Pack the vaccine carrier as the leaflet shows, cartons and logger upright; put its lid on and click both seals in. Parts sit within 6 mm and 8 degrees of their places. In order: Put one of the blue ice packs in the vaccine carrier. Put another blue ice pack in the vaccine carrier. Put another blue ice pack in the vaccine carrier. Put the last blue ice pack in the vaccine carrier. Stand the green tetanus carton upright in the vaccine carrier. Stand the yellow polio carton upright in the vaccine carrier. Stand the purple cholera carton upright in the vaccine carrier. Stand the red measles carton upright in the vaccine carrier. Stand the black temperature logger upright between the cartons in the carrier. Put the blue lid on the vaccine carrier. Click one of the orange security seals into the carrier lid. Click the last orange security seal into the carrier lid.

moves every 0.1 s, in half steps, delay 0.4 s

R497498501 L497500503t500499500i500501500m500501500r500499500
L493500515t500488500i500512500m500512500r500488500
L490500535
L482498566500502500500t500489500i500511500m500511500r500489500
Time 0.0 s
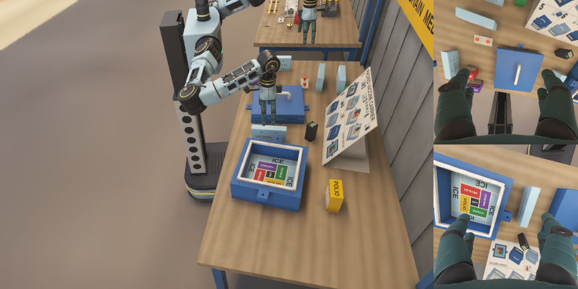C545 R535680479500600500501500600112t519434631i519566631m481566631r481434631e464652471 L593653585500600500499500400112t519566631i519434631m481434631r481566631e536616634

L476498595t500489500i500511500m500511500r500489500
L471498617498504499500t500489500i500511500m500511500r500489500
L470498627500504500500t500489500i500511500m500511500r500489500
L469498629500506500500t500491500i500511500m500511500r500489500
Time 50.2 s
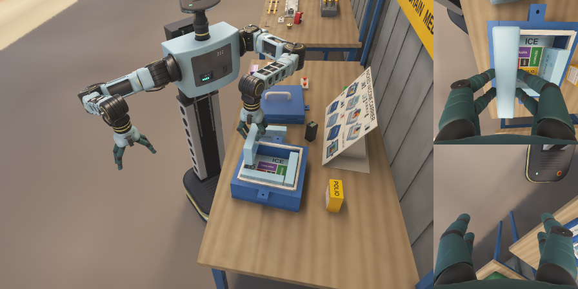C545 R409680429500600500585500553112t519434631i519566631m481566631r481434631e363652484 L518687454500600501595500469028t519522631i519478631m481478631r481523631e564641516

hold
hold
hold
hold
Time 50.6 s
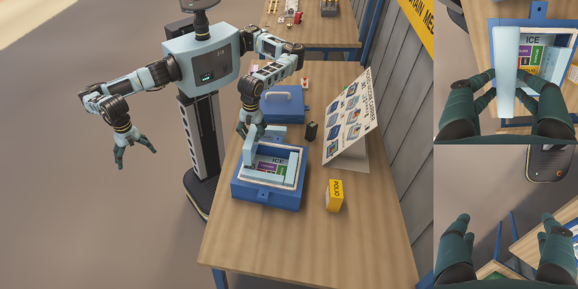C545 R409680429500600500585500553112t519434631i519566631m481566631r481434631e363652484 L517687454500600500595500469028t519522631i519478631m481478631r481523631e563641515

hold
L501496504
L502496507
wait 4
L504504508
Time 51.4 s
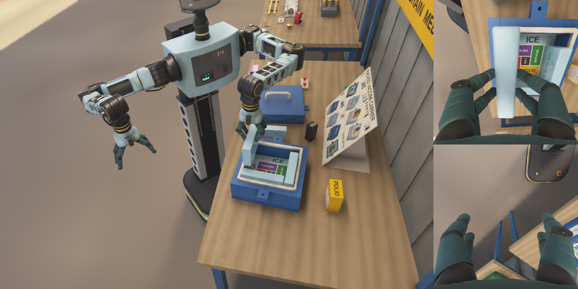C545 R409680429500600500585500553112t519434631i519566631m481566631r481434631e363652484 L517687454500600500595500469028t519522631i519478631m481478631r481523631e563641515

L507510511500502500500
L507516511
L504518506
L500518500
L499518497
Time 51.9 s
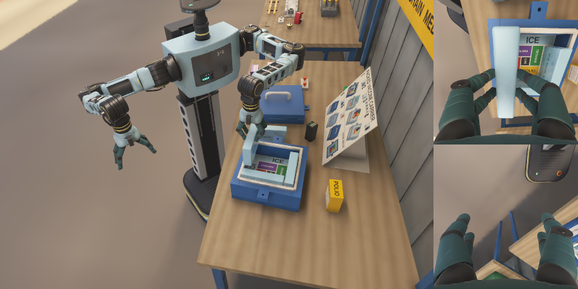C545 R409680429500600500585500553112t519434631i519566631m481566631r481434631e363652484 L517687454500600500595500469028t519522631i519478631m481478631r481523631e564641515

L498516499
L499516502
L501516503
L501518503
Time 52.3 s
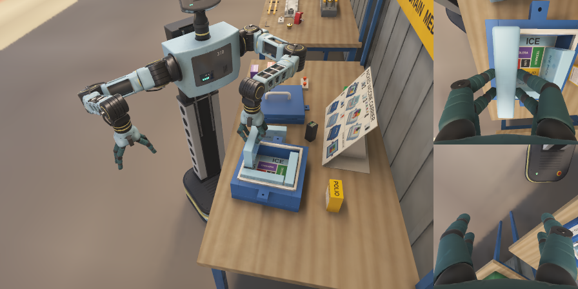C545 R409680429500600500585500553112t519434631i519566631m481566631r481434631e363652484 L518691455500600500595500468028t519522631i519478631m481478631r481523631e565643516

L501524503
L501534504
L501546504
L499556504t500486496m500523490
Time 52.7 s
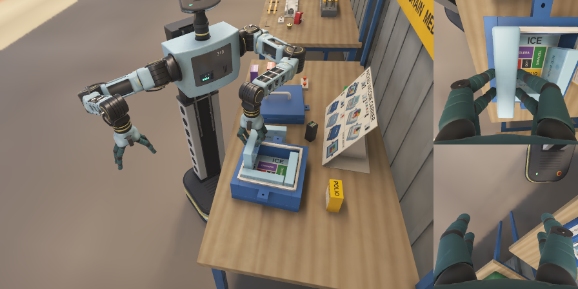C545 R409680429500600500585500553112t519434631i519566631m481566631r481434631e363652484 L518695454500600500595500468028t519522631i519478631m481478631r481523631e564644516

L497558508
L494558511
L497544509
L497532508
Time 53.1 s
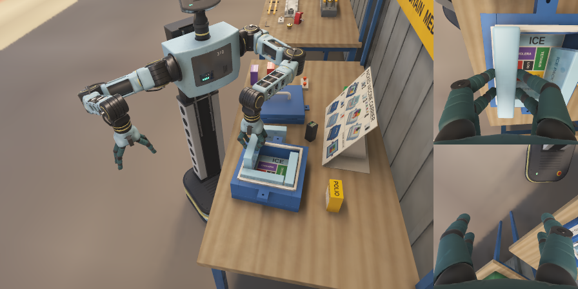C545 R409680429500600500585500553112t519434631i519566631m481566631r481434631e363652484 L518701454500600500595500468028t519522631i519478631m481478631r481523631e564647516

L501516504
L501508504
hold
hold
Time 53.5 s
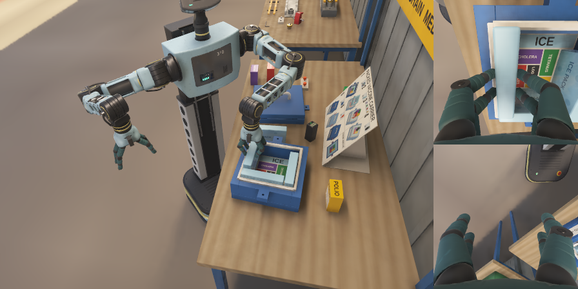C545 R409680429500600500585500553112t519434631i519566631m481566631r481434631e363652484 L517711455500600500595500468028t519523631i519478631m481479631r481523631e564652516

hold
hold
hold
L499498504t500493498i500512496m500512496r500488496
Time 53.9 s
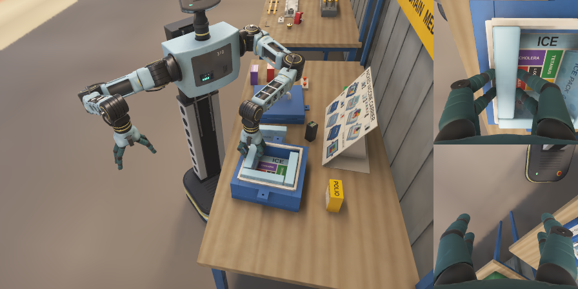C545 R409680429500600500585500553112t519434631i519566631m481566631r481434631e363652484 L517714455500600500595500468028t519523631i519478631m481479631r481523631e564653516

Lt500501500i500501500m500499500r500499500
L499496504t500502500i500498500m500498500r500502500
L501494504t500504500i500496500m500496500r500504500
L504480508t500509500i500488500m500488500r500510500
L508468515500502500500t500515500i500485500m500485500r500515500
L520462541500510500500t500511500m500488500r500511500
L534466567500522500500t500505500i500493500r500506500
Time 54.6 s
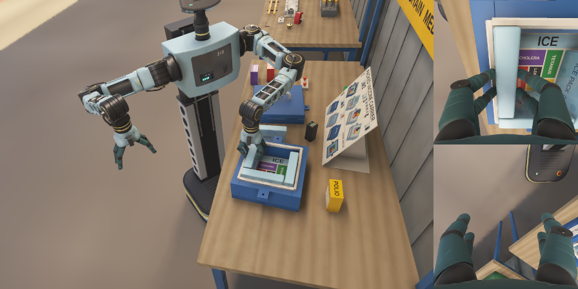C545 R409680429500600500585500553112t519434631i519566631m481566631r481434631e363652484 L517714455500600500595500468033t519525631i519477631m481477631r481526631e564653516

L540474581500540500500r500501500
L541484584500554500500
L538492576502564501500
L533496570502568501500
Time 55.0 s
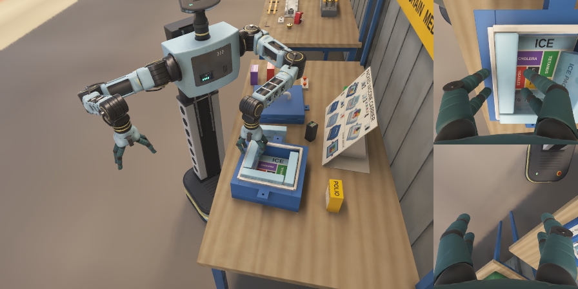C545 R409680429500600500585500553112t519434631i519566631m481566631r481434631e363652484 L518710458500600500594500467057t519538631i519465631m481465631r481537631e567651518

L531498565502570501500
L529500563503570499500
L529500563503570499500
L529500563502570501500
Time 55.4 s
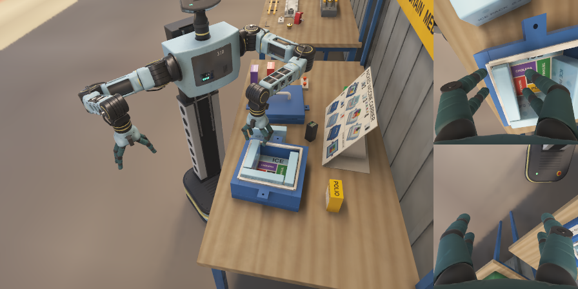C545 R409680429500600500585500553112t519434631i519566631m481566631r481434631e363652484 L526706472500600499578500438060t519538631i519462631m481462631r481538631e580650530

L529500563500568500500
L531500563500568500500
L532500568500568500500
L533502570502566501500
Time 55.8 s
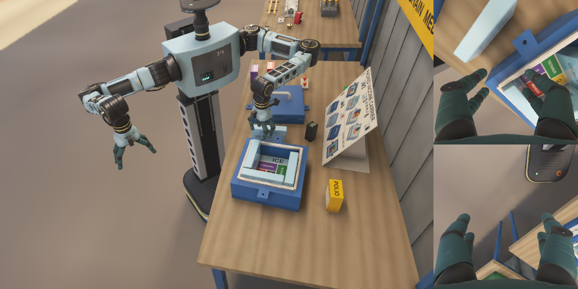C545 R409680429500600500585500553112t519434631i519566631m481566631r481434631e363652484 L531706482500600500551500414060t519538631i519462631m481462631r481538631e584649536

L533504566503558499500
L528506556503546499500
L517506537500528500500
hold
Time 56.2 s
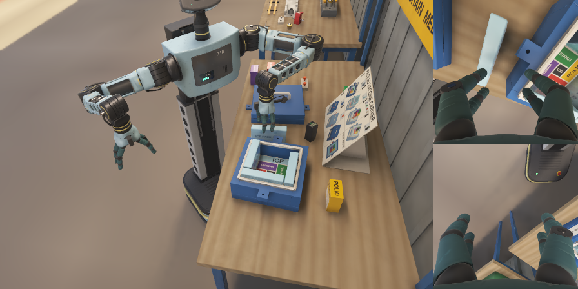C545 R409680429500600500585500553112t519434631i519566631m481566631r481434631e363652484 L536706492500600499511499401060t519538631i519462631m481462631r481538631e590649547

hold
L501500503
hold
hold
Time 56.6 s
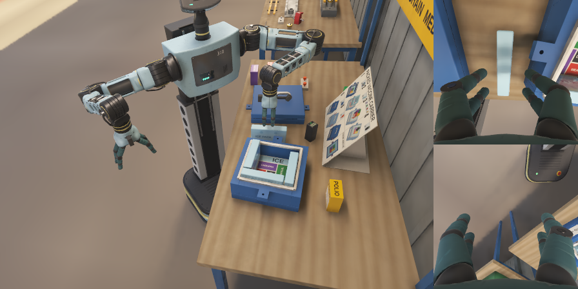C545 R409680429500600500585500553112t519434631i519566631m481566631r481434631e363652484 L541707502500600500482500402060t519538631i519462631m481462631r481538631e593649558

hold
L499526502t500495500i500505500m500505500r500495500
L499552502e497514495
L499570502t500495500m500505500r500495500
L501570503t500495500i500505500m500505500r500495500
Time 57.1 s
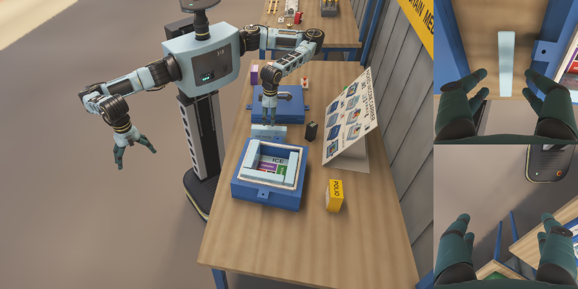C545 R409680429500600500585500553112t519434631i519566631m481566631r481434631e363652484 L541707502500600500480500402060t519538631i519462631m481462631r481538631e593649558

L501558503t500495500i500505500m500505500r500495500
L499540502t500495500i500505500m500505500r500495500
L499522504t500495500i500506500m500505500r500495500
L499508502500500500500t500495500i500506500m500505500r500494500
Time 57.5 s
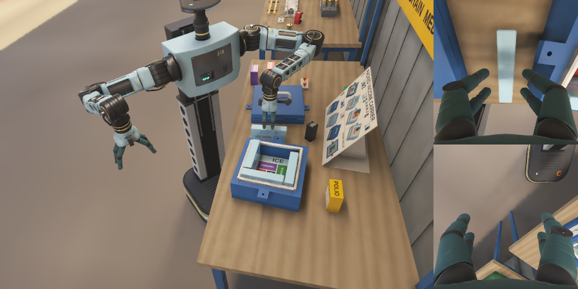C545 R409680429500600500585500553112t519434631i519566631m481566631r481434631e363652484 L541715502500600500481500402052t519534631i519466631m481466631r481534631e593651558

Lt500495500i500506500m500505500r500494500
Lt500495500i500506500m500505500r500494500
Lt500495500i500506500m500505500r500494500
Lt500500499i500501500m500505500r500499500
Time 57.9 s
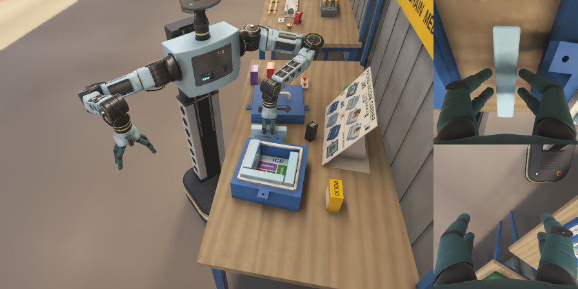C545 R409680429500600500585500553112t519434631i519566631m481566631r481434631e363652484 L541723502500600500481500402039t519527631i519472632m481472631r481528631e593655557

Lt500494498i500510497m500509497r500491497
Lt500488496i500518493m500517494r500482493
Lt500483495i500525490m500523491r500475490
hold
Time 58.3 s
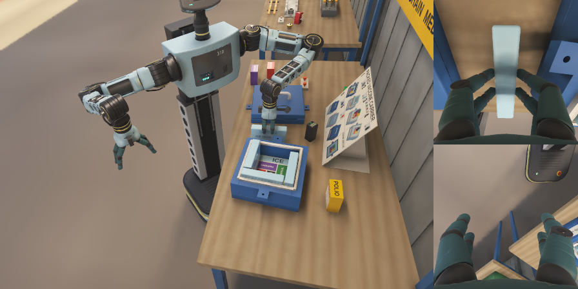C545 R409680429500600500585500553112t519434631i519566631m481566631r481434631e363652484 L541723502500600500480500402031t519524631i519477632m481477632r481524632e593655557

L501488503t500485495
L501468503r500477491
L502436501
L501406498
L502384488
L503374472500504500500
L507382448500506500500
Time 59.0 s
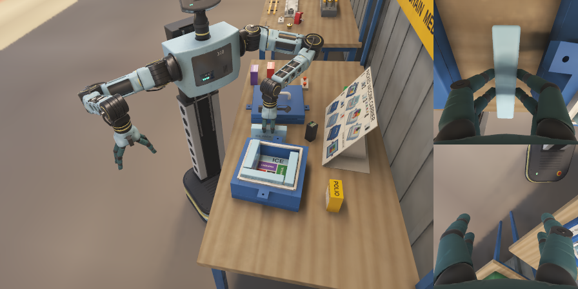C545 R409680429500600500585500553112t519434631i519566631m481566631r481434631e363652484 L541722502500600500481500402028t519522631i519478631m481478631r481522631e593654557

L511396424500508500500
L514420403500510500500e474460428
L514440389500512500500
L516462383498512499500
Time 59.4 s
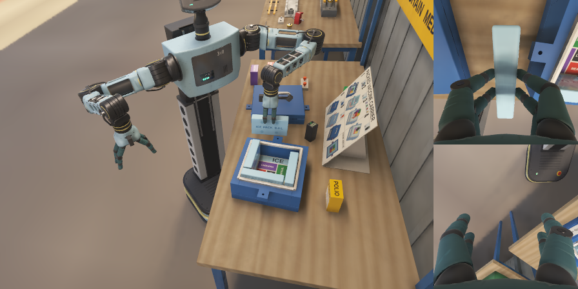C545 R409680429500600500585500553112t519434631i519566631m481566631r481434631e363652484 L541704500500600500480500402028t519522631i519478631m481478631r481522631e593647557

L516478383498510499500
L515490400498508499500
L514496422
L510498453496504499500
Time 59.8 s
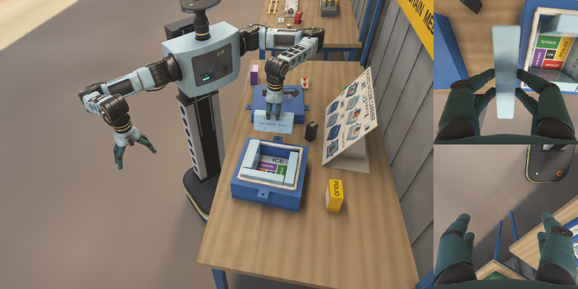C545 R409680429500600500585500553112t519434631i519566631m481566631r481434631e363652484 L544688482499600501474501404028t519522631i519478631m481478631r481522631e587640542

L506498477
hold
hold
hold
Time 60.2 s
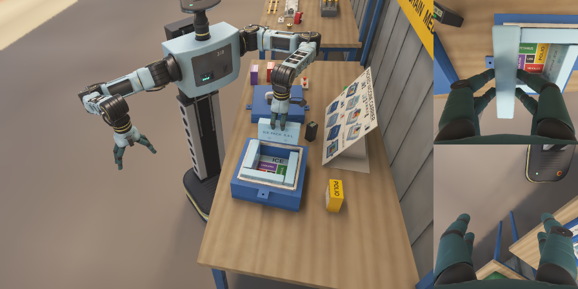C545 R409680429500600500585500553112t519434631i519566631m481566631r481434631e363652484 L546687466499600502470501405028t519522631i519478631m481478631r481522631e582639533

hold
hold
hold
hold
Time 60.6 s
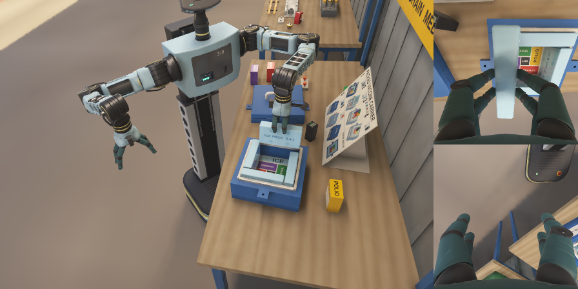C545 R409680429500600500585500553112t519434631i519566631m481566631r481434631e363652484 L547687463500600500469500405028t519522631i519478631m481478631r481522631e581639531

hold
L501500504
L503506505
L504510508
L504510508
L504512508500498500500
L501516504
L496518501
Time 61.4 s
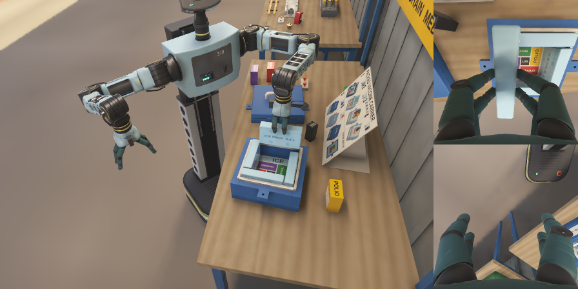C545 R409680429500600500585500553112t519434631i519566631m481566631r481434631e363652484 L547688463500600500469500405028t519522631i519478631m481478631r481522631e581640531

L492518497
L494516500
L496516501
L499516504
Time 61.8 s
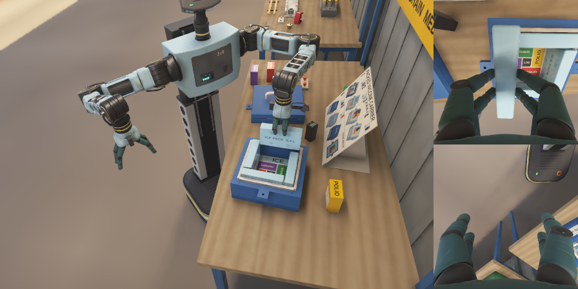C545 R409680429500600500585500553112t519434631i519566631m481566631r481434631e363652484 L547691463500600500469500405028t519522631i519478631m481478631r481522631e581641532

L501518504
L501526504
L501534504
L499546504
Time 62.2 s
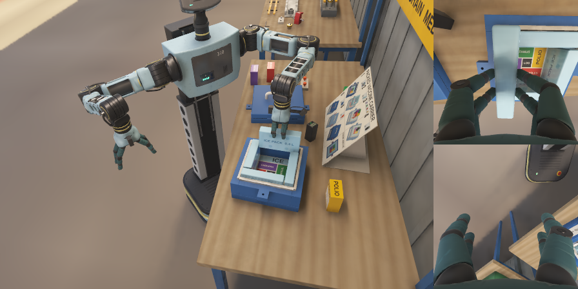C545 R409680429500600500585500553112t519434631i519566631m481566631r481434631e363652484 L546694463500600501469500405028t519522631i519478631m481478631r481522631e581643531

L501554503
L504560506
L506558508
L506544508
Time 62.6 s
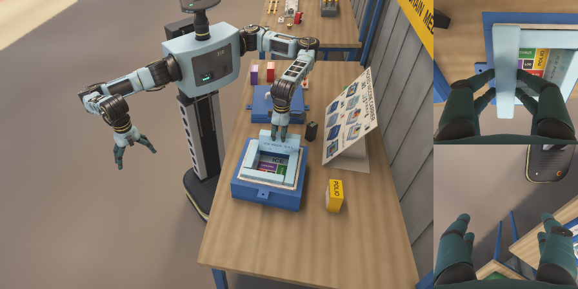C545 R409680429500600500585500553112t519434631i519566631m481566631r481434631e363652484 L546699463500600501469500405028t519522631i519478631m481478631r481522631e581645531

L503530505
L503516505
L501508504
hold
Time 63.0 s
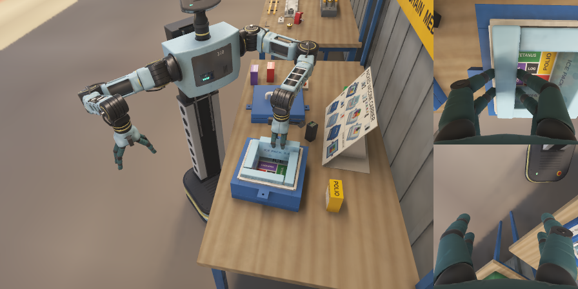C545 R409680429500600500585500553112t519434631i519566631m481566631r481434631e363652484 L547710463500600501469501405028t519522631i519478631m481478631r481522631e581649531

hold
hold
hold
hold
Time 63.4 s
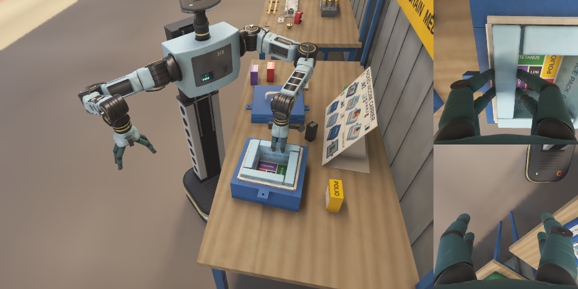C545 R409680429500600500585500553112t519434631i519566631m481566631r481434631e363652484 L547714463500600500469500405028t519522631i519478631m481478631r481522631e581651532

L501500504t500493498i500512496m500512496r500488496
Lt500499500i500499500m500499500r500499500
L501498504t500502500i500498500m500498500r500502500
L501494504t500504500i500496500m500496500r500504500
L501478504t500510500i500489500m500489500r500510500
L500456506t500519499i500482500m500483500r500519499
L497424514t500514500i500485500r500515500
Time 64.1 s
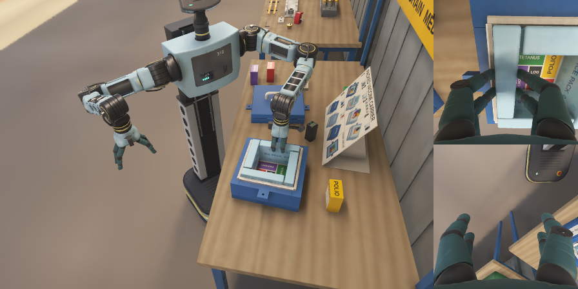C545 R409680429500600500585500553112t519434631i519566631m481566631r481434631e363652484 L547714463500600500469500405029t519523631i519478631m481477631r481523631e581651531

L499406529m500491500r500509500
L502418562500498500500t500501500
L512446595
L535474613
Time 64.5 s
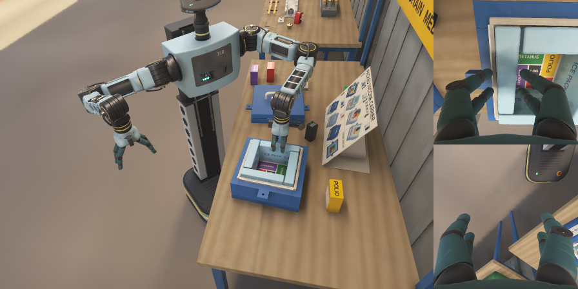C545 R409680429500600500585500553112t519434631i519566631m481566631r481434631e363652484 L547710464500600500470500405056t519538631i519465631m481465631r481536631e582649532

L559490617502498501500
L578498613e540496624
L587500610502496501500e532494631
L593500605
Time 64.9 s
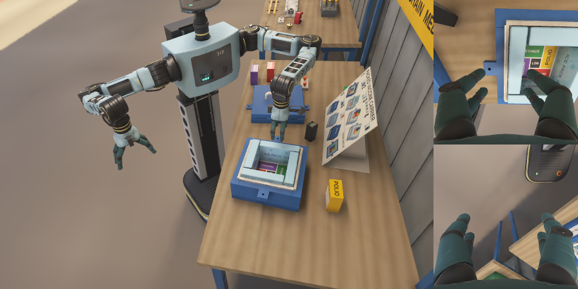C545 R409680429500600500585500553112t519434631i519566631m481566631r481434631e363652484 L548697474500600499470499405066t519541631i519459631m481459631r481541631e588644543

L596500604
L596500602503498499500
L597500600503496499500
L599500599
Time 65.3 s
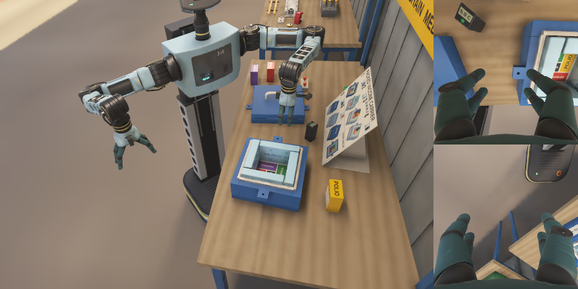C545 R409680429500600500585500553112t519434631i519566631m481566631r481434631e363652484 L559696491500600499471499404066t519541631i519459631m481459631r481541631e594644560

L599500599502496501500
L599500599
L599500599503496499500
L599500599
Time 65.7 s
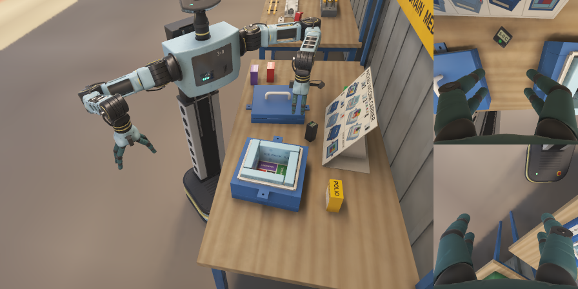C545 R409680429500600500585500553112t519434631i519566631m481566631r481434631e363652484 L575696508500600499473499404066t519541631i519459631m481459631r481541631e594644582

L599500599501496498500
L599500599
L599500599501496498500
L598500599e474504540
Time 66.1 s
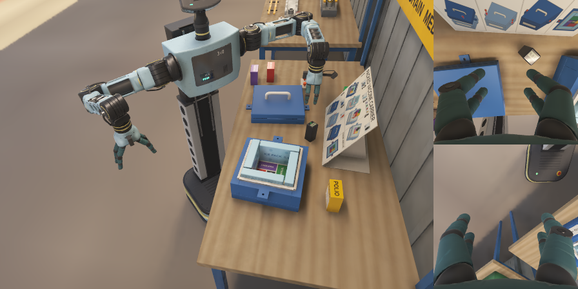C545 R409680429500600500585500553112t519434631i519566631m481566631r481434631e363652484 L595696526499600500475500403066t519541631i519459631m481459631r481541631e587644604

L598500597503496499500e480504529
L598500597e487504521
L601500595e492502510
L603500594501498498500e500502500
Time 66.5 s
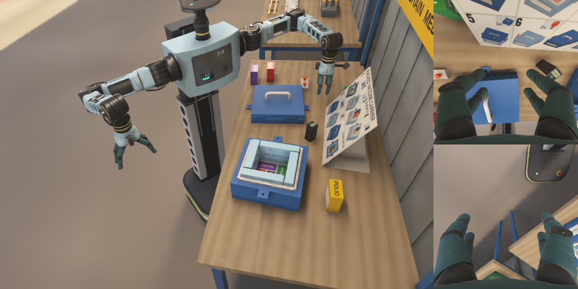C545 R409680429500600500585500553112t519434631i519566631m481566631r481434631e363652484 L610696541500600499477499403066t519541631i519459631m481459631r481541631e583644612

L605500590501496498500
L610500582
L613502570
L612518542501498498500
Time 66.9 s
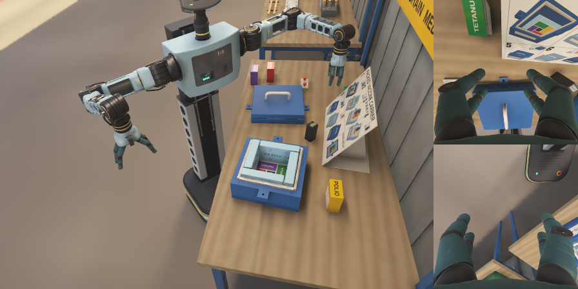C545 R409680429500600500585500553112t519434631i519566631m481566631r481434631e363652484 L630696559499600500479500402066t519541631i519459631m481459631r481541631e580644616

L604536516
L574552500501498496500
L541556497
L515542499
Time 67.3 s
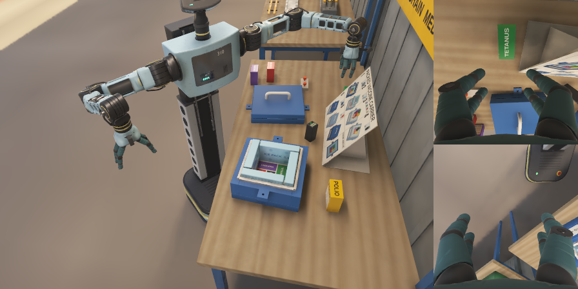C545 R409680429500600500585500553112t519434631i519566631m481566631r481434631e363652484 L646696571499600499480499402066t519541631i519459631m481459631r481541631e583644612

hold
L500506500
hold
hold
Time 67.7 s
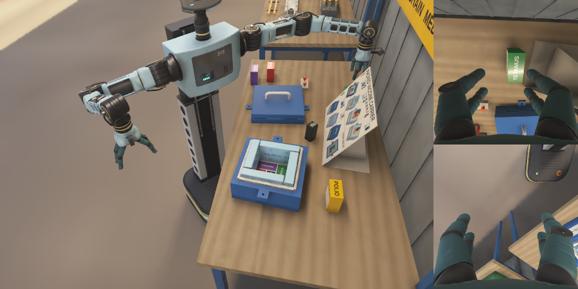C545 R410680429500600500585500553112t519434631i519566631m481566631r481434631e363652484 L661704573499600499481499402066t519541631i519459631m481459631r481541631e589645600

hold
hold
hold
hold
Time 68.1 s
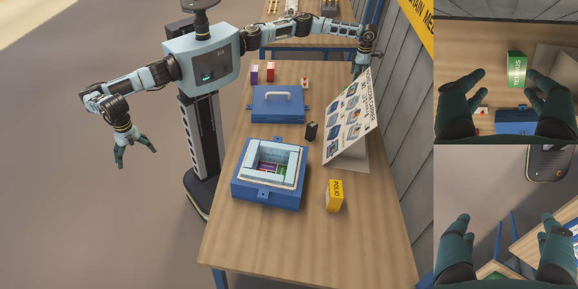C545 R409680429500600500585500553112t519434631i519566631m481566631r481434631e363652484 L661707573500600500481500402066t519541631i519459631m481459631r481541631e590646599

hold
L496498499
hold
L496498499
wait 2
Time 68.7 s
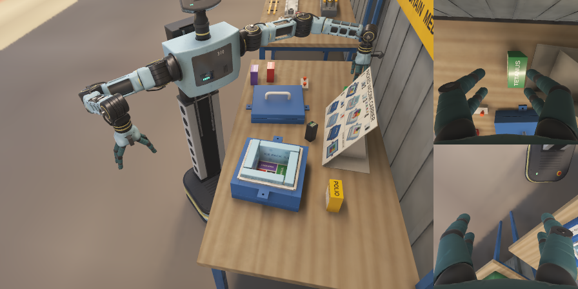C545 R409680429500600500585500553112t519434631i519566631m481566631r481434631e363652484 L661707572500600500481500402066t519541631i519459631m481459631r481541631e590646599

hold
L496518492
L495538484500498500500
L493552477
L494556475
L494552479
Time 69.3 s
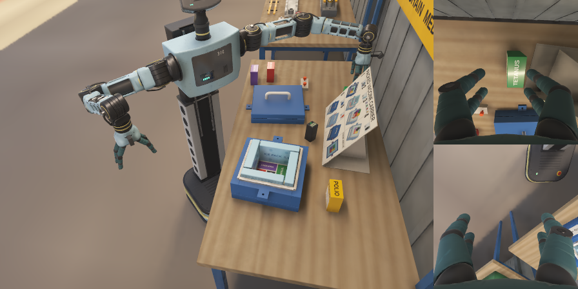C545 R409680429500600500585500553112t519434631i519566631m481566631r481434631e363652484 L661707572500600500481500402066t519541631i519459631m481459631r481541631e590646600

L495546484
L496534488
L497524490
L497514497
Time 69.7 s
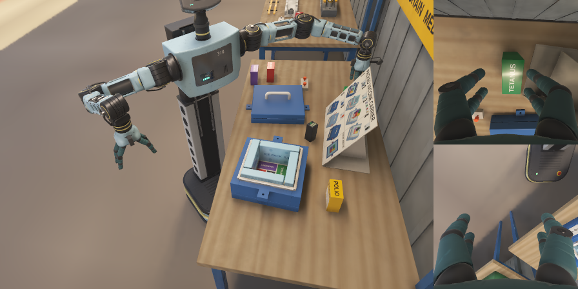C545 R409680429500600500585500553112t519434631i519566631m481566631r481434631e363652484 L660715569500600500482500402066t519541631i519459631m481459631r481541631e591647597

hold
hold
hold
Lt500495500i500505500m500505500r500496500
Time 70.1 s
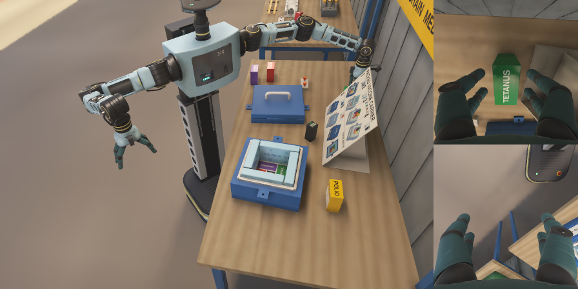C545 R409680429500600500585500553112t519434631i519566631m481566631r481434631e363652484 L660722566500600500482500402066t519541631i519459631m481459631r481541631e591649595

hold
Lt500495500i500505500r500496500
Lt500495500i500505500m500505500r500495500
Lt500495500i500505500m500505500
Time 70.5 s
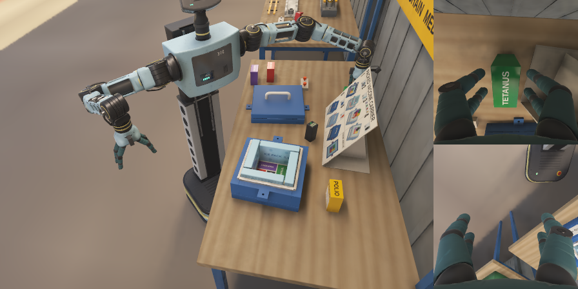C545 R409680429500600500585500553112t519434631i519566631m481566631r481434631e363652484 L660723566500600500482500402066t519541631i519459631m481459631r481541631e591649595

Lt500495500i500505500m500505500r500495500
Lt500495500i500505500m500505500r500495500
Lt500495500i500505500m500505500r500495500
Lt500495500i500505500m500505500r500495500
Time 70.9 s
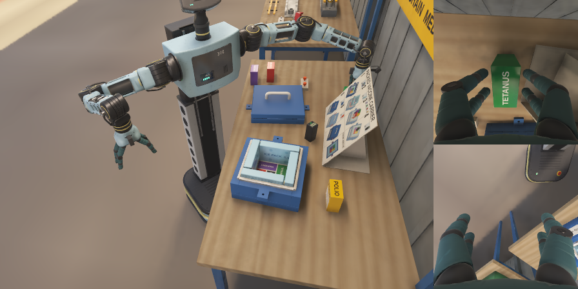C545 R409680429500600500585500553112t519434631i519566631m481566631r481434631e363652484 L660723566500600500482500402054t519534631i519465631m481465631r481536631e591649595

Lt500500501i500505500m500505500r500494500
Lt500501500i500501500m500501500r500494500
Lt500499500i500501500m500502500r500498500
Lt500494498i500506498m500507498r500494498
